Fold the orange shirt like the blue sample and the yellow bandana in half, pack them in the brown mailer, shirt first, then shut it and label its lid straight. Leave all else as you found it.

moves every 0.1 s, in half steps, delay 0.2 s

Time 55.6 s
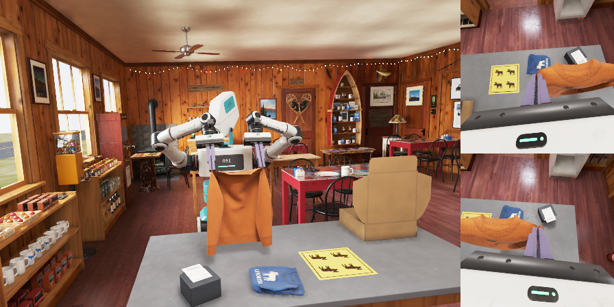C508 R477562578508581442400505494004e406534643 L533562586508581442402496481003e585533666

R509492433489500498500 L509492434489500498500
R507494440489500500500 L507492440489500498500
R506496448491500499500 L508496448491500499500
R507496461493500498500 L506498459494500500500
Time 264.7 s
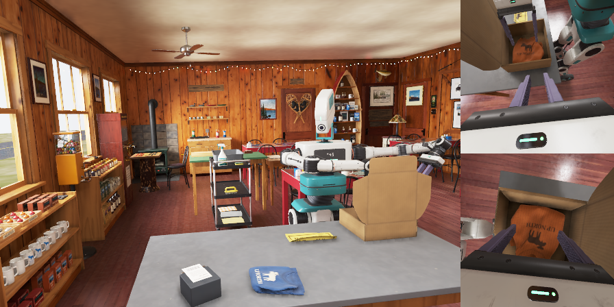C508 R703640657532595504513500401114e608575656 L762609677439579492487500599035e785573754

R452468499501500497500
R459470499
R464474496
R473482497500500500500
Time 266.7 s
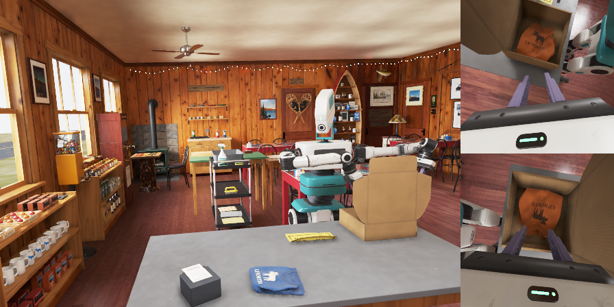C508 R676626655539592505512500401047e576571654 L751615672457589488448486584040e785573753

R473494497500498496500 L474516488515472490500
R473494497 L474514488515472490500
R475494497501500497500 L472514489513472489500
R475494497501500497500 L473514491513472489500
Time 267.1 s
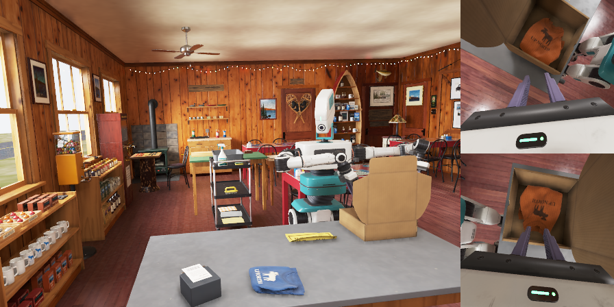C508 R670625654542591505513500401035e568572656 L745619669467594490430483569040e786573748

R473494495500500496500 L473514491515472488500
R473494497 L473516491515472490500
R473494497501500497500 L472520489514470491500
R475494497501500497500e468498512 L470524488511470489500
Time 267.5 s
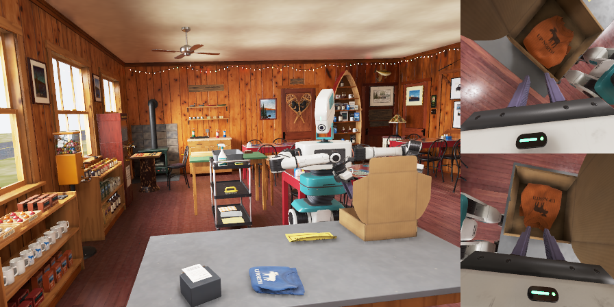C508 R664624653544590506513500401035e561573658 L739622667478597494415484551040e785572739

R473496497500500496500e470496516 L466530485507470489500
R473496495 L464538484505468490500e490504457
R474494495501500497500 L462542484505468492500e487496454
R475492497501500497500 L463540482503468490500e486498452
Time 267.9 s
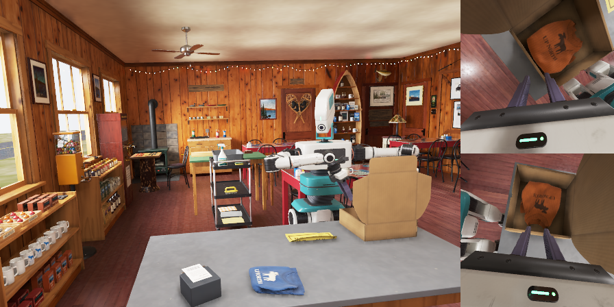C508 R658623652546588506513500401035e554572661 L732629664487599497405488529040e784572728

R473496497501500497500 L464542484503468490500e480508448
R473494495500500496500 L464542484503468490500
R473494497500500496500 L466548485503470490500
R473494497501500497500 L470554488503474492500
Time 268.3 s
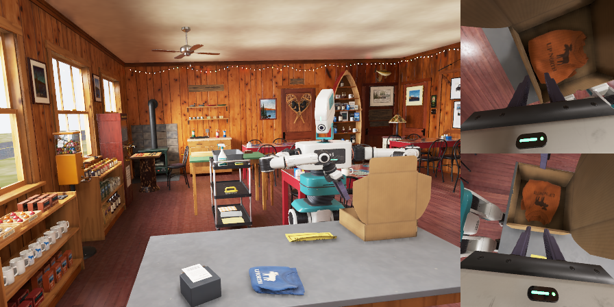C508 R652621651548587506513500401035e548573665 L724638661495600498400495504040e780573717

R475494497501500497500 L480562493502484495500
R475494497501500497500 L490566495499494498500
R478494498501500497500 L497562499498498501500
R480496497501500497500 L500554500
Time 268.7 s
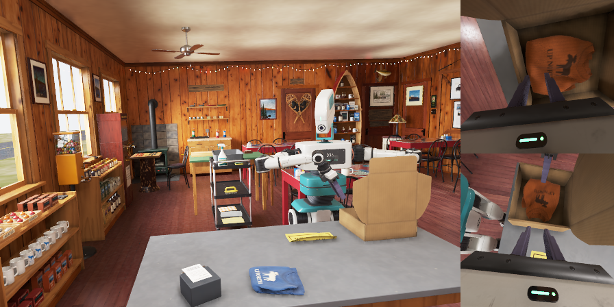C508 R647620651551586507513500401035e542574669 L718650658500600500401500488040e775577707

R484498497 L500542500500500500500
R489498498499500498500 L500528500
L500514500
hold
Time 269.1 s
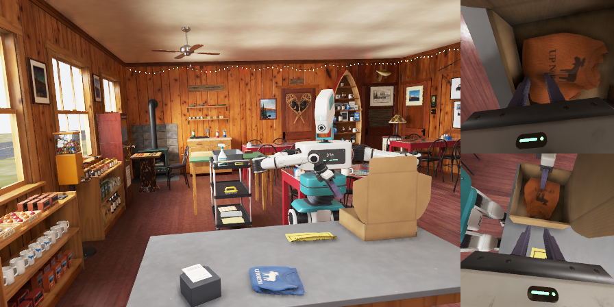C508 R642619650552585507513500401035e538575672 L718661658500600500401500488040e775581706

hold
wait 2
L500504500
hold
L500504500
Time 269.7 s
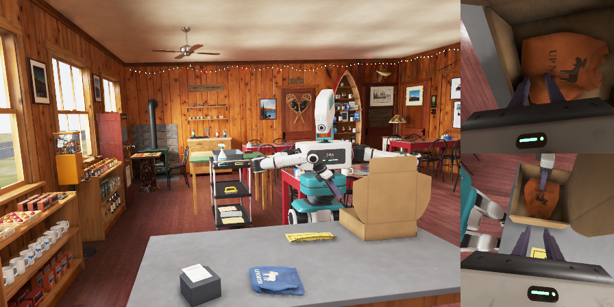C508 R642619650553585507513500401035e537575672 L718662658500600500401500488040e774582706

hold
L500504500
hold
hold
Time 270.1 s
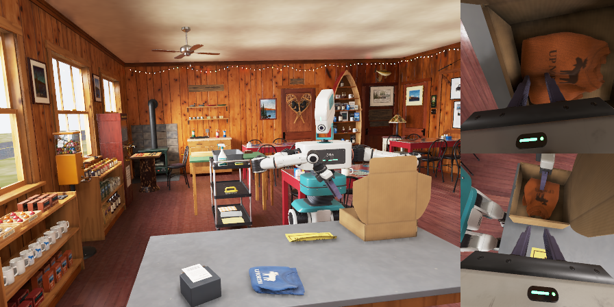C508 R642619650553585507513500401035e538575672 L718663658500600500401500488040e774582706

L500504500
hold
L500504500
hold
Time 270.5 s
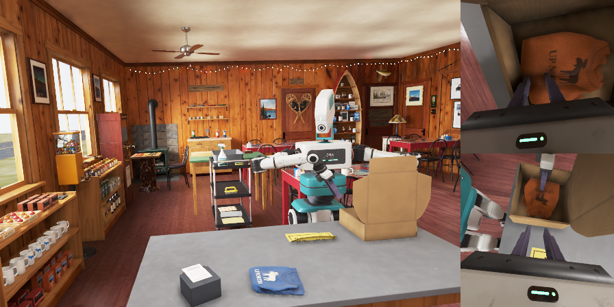C508 R642619650553585507513500401035e538575672 L718664658500600500401500488040e774583706

hold
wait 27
L500502500
L491502499
L484502497
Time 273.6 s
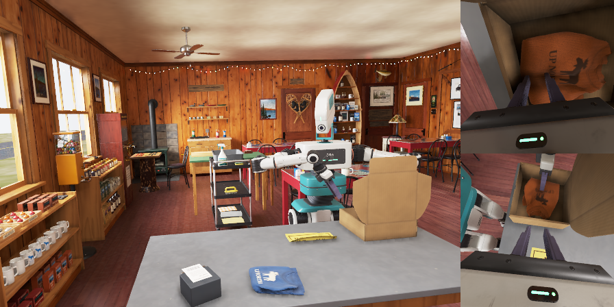C508 R642619650553585507513500401035e538575672 L718664658500600500401500488039e774583706

L480502497
L480502497
L480502497
L480502497
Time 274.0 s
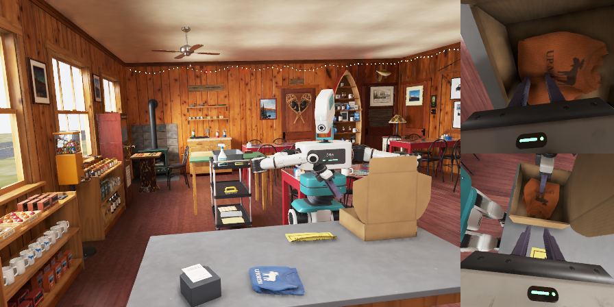C508 R642619650553585507513500401035e538575672 L714664658500600500401500488040e773583704

L480502497
L482502498
L489502500
hold
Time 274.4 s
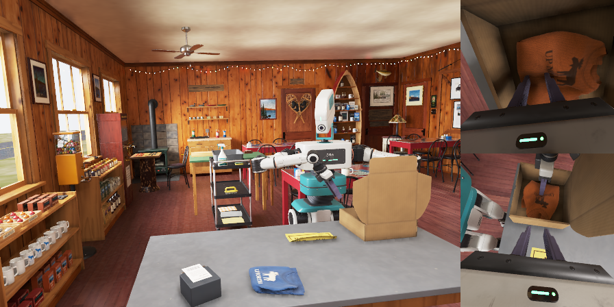C508 R642619650553585507513500401035e538575672 L710665657500600500401500488040e771584701

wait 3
L500504500
L500506500
hold
L498504501
